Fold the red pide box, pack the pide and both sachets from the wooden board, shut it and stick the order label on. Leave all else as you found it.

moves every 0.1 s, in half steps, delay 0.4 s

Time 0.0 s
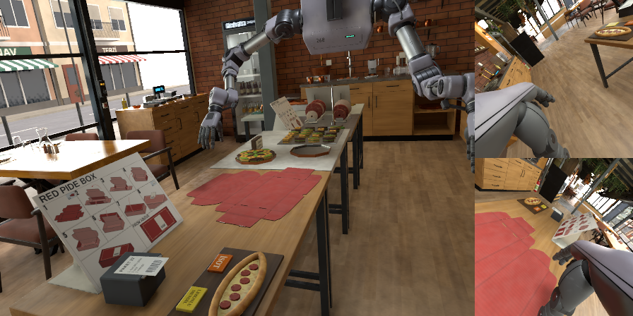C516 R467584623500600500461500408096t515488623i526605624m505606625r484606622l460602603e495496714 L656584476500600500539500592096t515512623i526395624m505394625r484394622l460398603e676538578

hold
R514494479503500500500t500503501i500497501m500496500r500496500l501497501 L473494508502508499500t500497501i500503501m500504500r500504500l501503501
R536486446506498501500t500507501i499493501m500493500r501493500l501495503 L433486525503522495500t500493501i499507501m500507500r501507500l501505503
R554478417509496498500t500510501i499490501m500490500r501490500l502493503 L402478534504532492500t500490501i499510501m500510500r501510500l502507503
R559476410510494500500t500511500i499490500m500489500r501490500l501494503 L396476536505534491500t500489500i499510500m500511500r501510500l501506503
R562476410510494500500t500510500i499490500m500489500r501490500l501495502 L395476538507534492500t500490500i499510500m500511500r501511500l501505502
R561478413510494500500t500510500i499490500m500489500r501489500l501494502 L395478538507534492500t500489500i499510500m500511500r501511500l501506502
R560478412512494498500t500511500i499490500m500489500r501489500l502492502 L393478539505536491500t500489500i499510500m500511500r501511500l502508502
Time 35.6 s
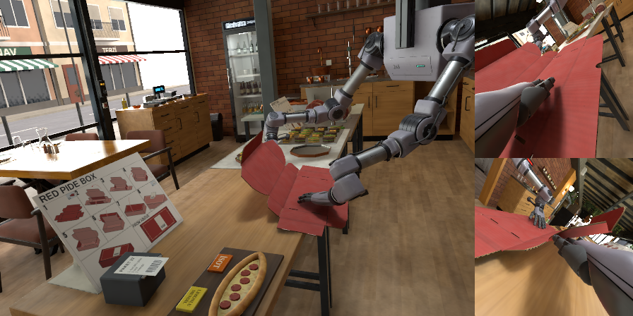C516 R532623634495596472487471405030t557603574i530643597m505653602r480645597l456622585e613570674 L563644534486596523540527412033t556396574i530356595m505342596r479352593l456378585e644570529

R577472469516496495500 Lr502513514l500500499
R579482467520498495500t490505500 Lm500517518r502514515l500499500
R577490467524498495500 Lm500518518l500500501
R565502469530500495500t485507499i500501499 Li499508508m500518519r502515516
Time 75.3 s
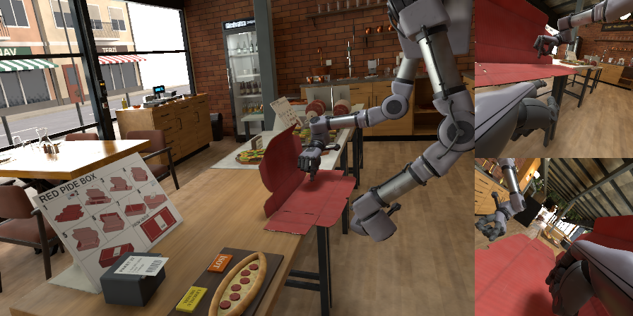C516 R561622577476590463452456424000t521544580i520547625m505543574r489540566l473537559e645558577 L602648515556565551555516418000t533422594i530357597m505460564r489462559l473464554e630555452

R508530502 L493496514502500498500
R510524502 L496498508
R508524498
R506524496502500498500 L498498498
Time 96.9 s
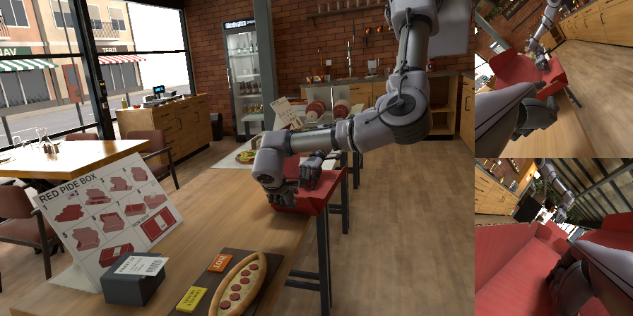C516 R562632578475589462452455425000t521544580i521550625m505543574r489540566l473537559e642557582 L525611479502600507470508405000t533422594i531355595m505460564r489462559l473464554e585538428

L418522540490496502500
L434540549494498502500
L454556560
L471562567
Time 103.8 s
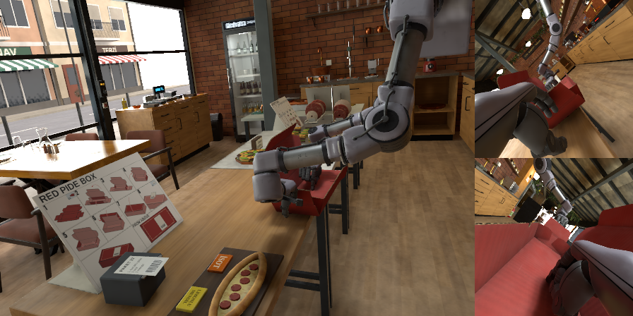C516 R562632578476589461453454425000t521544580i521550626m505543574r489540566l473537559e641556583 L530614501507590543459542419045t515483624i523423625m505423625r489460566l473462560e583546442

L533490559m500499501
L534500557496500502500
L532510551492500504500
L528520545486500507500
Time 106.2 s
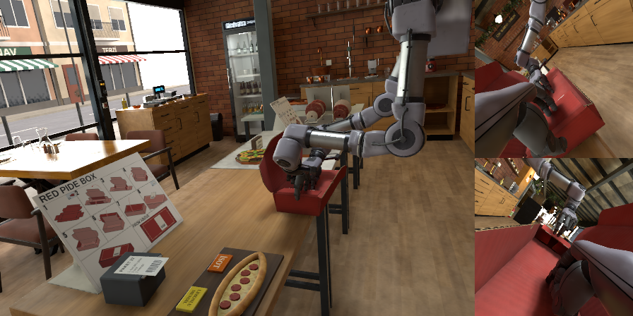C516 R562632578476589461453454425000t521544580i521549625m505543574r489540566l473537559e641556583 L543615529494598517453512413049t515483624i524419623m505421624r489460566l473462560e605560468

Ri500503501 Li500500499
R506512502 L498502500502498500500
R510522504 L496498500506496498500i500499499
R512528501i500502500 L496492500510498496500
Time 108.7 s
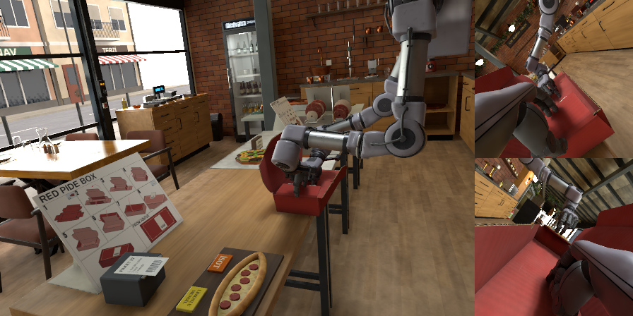C516 R563632578475588459453452426000t521544580i521551626m505543574r489540566l473537559e640556585 L543612530498596528456524413049t515485624i523421626m505422626r489460566l473462560e602559463

Ri499491496 L504528502492502502500
Ri499491496 L504526500490500504500
Ri499491496 L502524498490500504500
L502520496492500504500
Ri499490496
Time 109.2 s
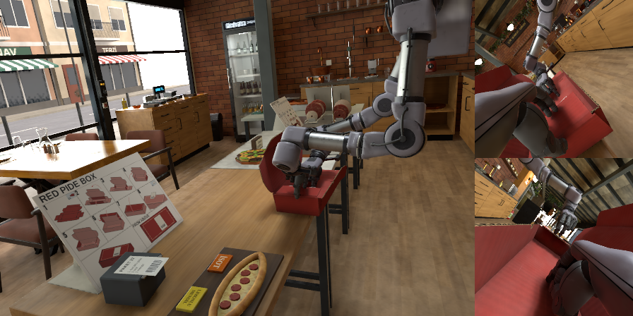C516 R563632578475588459453452426000t521544580i521551626m505543574r489540566l473537559e640556585 L543614530498596527456523413049t515486624i523421625m505422626r489460566l473462560e602559464

L504508498i500501501
hold
hold
hold
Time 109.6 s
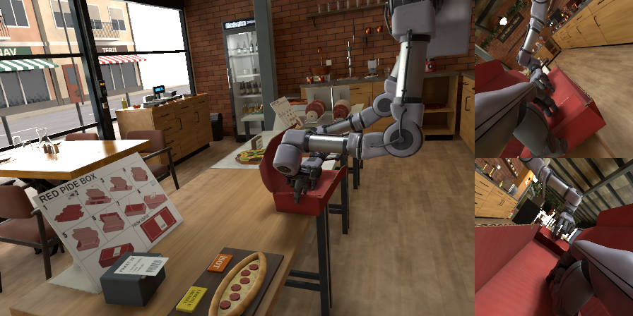C516 R563632578475588459453452426000t521544580i521551626m505543574r489540566l473537559e640556585 L543619530495598521455517412049t515486624i523421625m505422625r489460566l473462560e603560468

L500512492494500504500m500499500
L495522484486500507500
L493522480480498509500
L493518480476498511500
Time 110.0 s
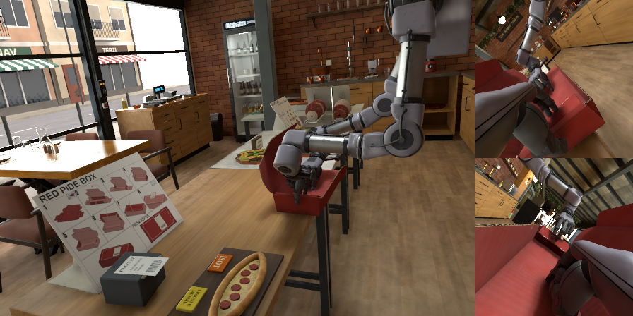C516 R563632578475588459453452426000t521544580i521550625m505543574r489540566l473537559e640556585 L543619530495598521455516412049t515486624i523421626m505422625r489460566l473462560e604560468

L497518482480500511500i499506500m500504500
Li499509499m500507499
Li499511499m500509499
Ri499489495 L499520486492498502500i499512499m500510499
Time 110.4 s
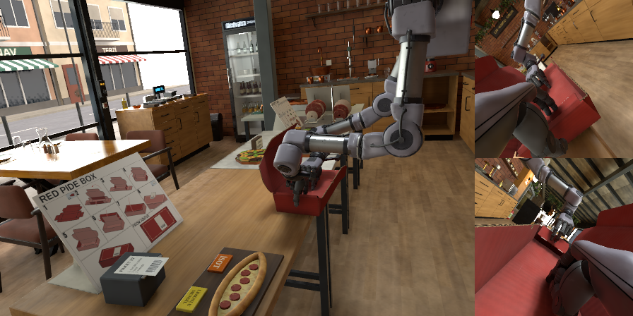C516 R563632578475588459453452426000t521544580i521551626m505543574r489540566l473537559e640556585 L542620528492599515454510412053t515486624i524417626m505417625r489460566l473462560e604560470

Ri499489495 Li499514499m500511500
Li499514499m500512500
Ri499489495 Li499515499m500513500
Li498516499m500514500
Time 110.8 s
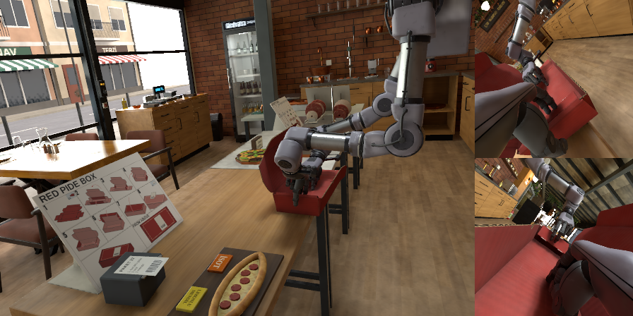C516 R563632578475588459453452426000t521544580i521551626m505543574r489540566l473537559e640556585 L541620528489599510454504411056t515485624i524415625m505415625r489460566l473462560e606561472

Li498517500m500514500
Ri499488495 Li498517499m500514499
L499514486498500500500i498517499m500515499
L502506492506500496500i498517498
L504500498510500494500i499516498m500514498
R512526497i499488495 L504496500512498493500i499514498
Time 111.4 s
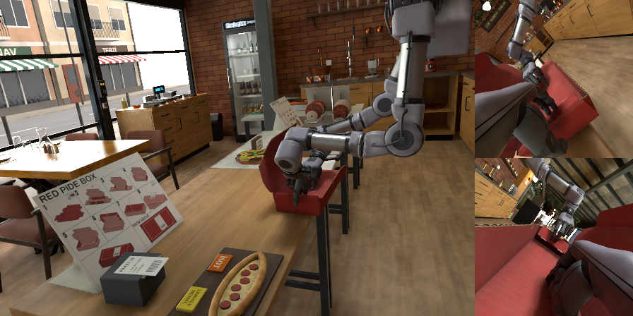C516 R563632578475588459453452426000t521544580i521551626m505543574r489540566l473537559e640556585 L542620528489599510454504411053t515485624i524418625m505418625r489460566l473462560e606561472

R510516496i499488495 L504496500508498496500i499510498m500508498
R508502494i499488495 Li500505499m500503499
R508478496 Li500502499m500499499
R506450502i499493497 Li500499500m500497500
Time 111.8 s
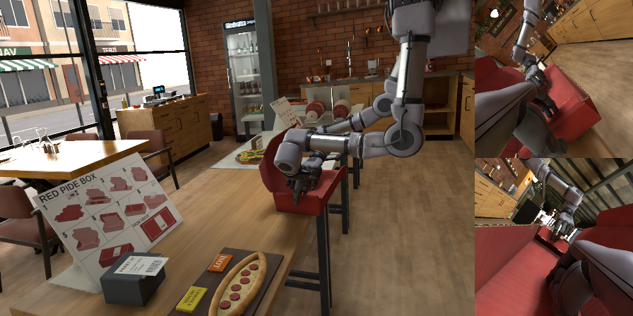C516 R563632578475588459453452426000t521544580i521551626m505543574r489540566l473537559e640556584 L542620529493598516454511412045t515485624i523426625m505425626r489460566l473462560e604560470

R500420506498500502500i500499499 Li500497500m500493501
R496404510494498502500i500504502 Li500495500m500492501
R499394512492496504500i500505502 Li500495501m500493501
R499392512492496504500 Li500495501
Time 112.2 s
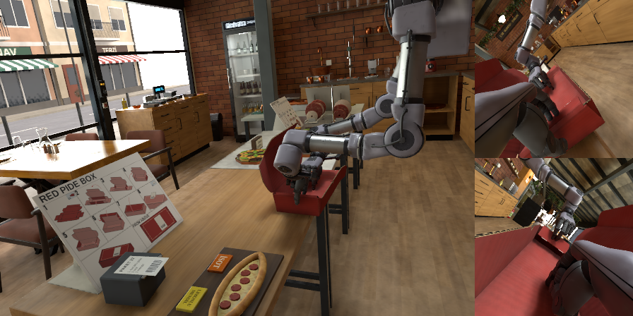C516 R563630577476589460453454425000t521544580i520541622m505543574r489540566l473537559e643557582 L543619529494598520455516412039t515485624i522432624m505432624r489460566l473462560e604560468

R499390512492498504500i500504502 Li500495501
R499388514490498504500i500502501 Li500496500
R499392514490496504500 Li500497500
R499390514490496504500i500501500 Li500498500
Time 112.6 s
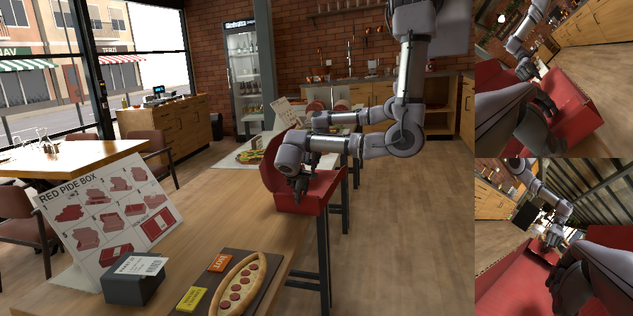C516 R563611579475587458454451426000t521544580i520543623m505543574r489540566l473537559e649559578 L543619529494598520455515412045t515485624i523427625m505423625r489460566l473462560e604560468

R497388512490496506500
R497394512490496504500
R485410517492498504500
R469430525494498502500
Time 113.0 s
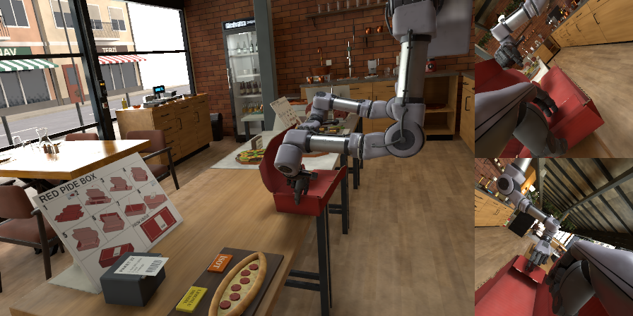C516 R563589582472584453457446428000t521544580i520546624m505543574r489540566l473537559e651559580 L543619529494598520455515412049t515485624i523422625m505422625r489460566l473462560e604560468

R447460532496498502500
R430484539
R422500541
R424506539
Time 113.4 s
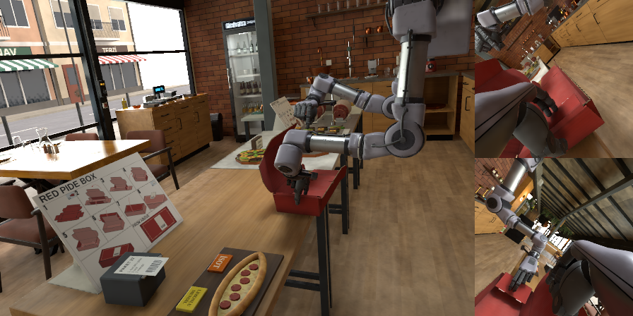C516 R561567585471580448460441430000t521544580i520547624m505543574r489540566l473537559e649558586 L543619529494598520455515412049t515485624i523421625m505421625r489460566l473462560e604560468

R447522526 Li500501500
R476538511
R502548500500502500500
R510544496
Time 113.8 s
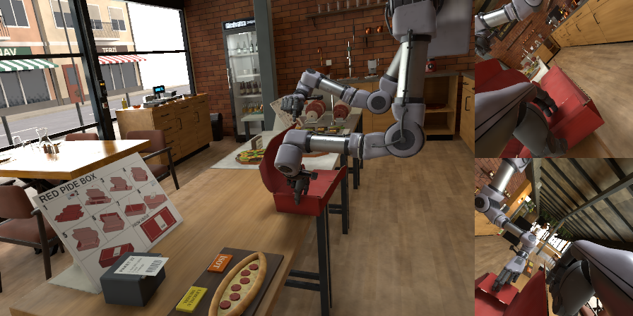C516 R548562592471579446461439431000t521544580i520547624m505543574r489540566l473537559e636553595 L543619529494598520455515412050t515485624i523421625m505421625r489460566l473462560e604560468

R516528491
R522512489
R523502487
R524500489i500499500 Li500502500
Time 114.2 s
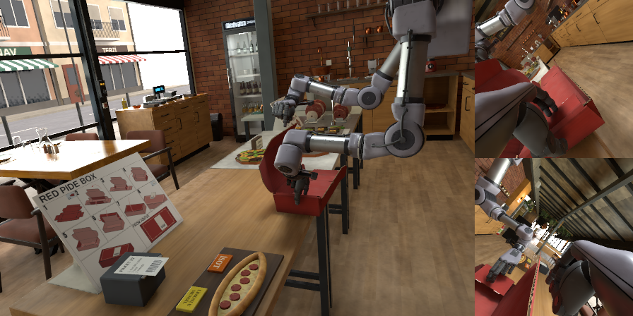C516 R541568595471579446461439431000t521544580i520547624m505543574r489540566l473537559e630549598 L543619529494598520455515412050t515485624i523421625m505421625r489460566l473462560e604560468

R522500489i500503501
R523502487i500499500
R523502487i500501500
R523502487i500498500
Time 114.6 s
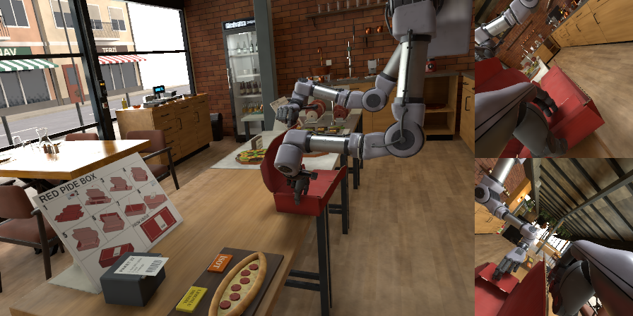C516 R545571593470579447461439431000t521544580i520548624m505543574r489540566l473537559e634552595 L543619529494598520455515412049t515485624i523421625m505421625r489460566l473462560e604560468

R524500489
R522502489
R514502491i500499500
R506502496i500500501
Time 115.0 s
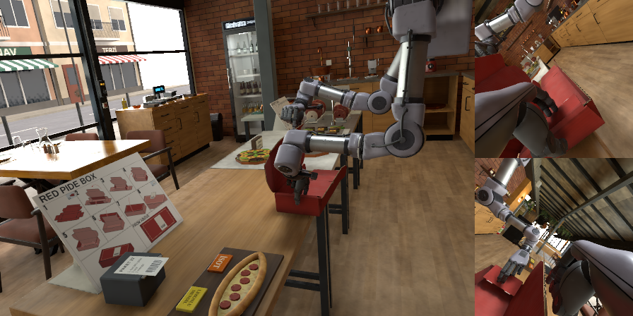C516 R550571591470579447461439431000t521544580i520548625m505543574r489540566l473537559e639554593 L543619529494598520455515412049t515485624i523421625m505421625r489460566l473462560e604560468

Ri500499500
Ri500501500
R500500500
hold
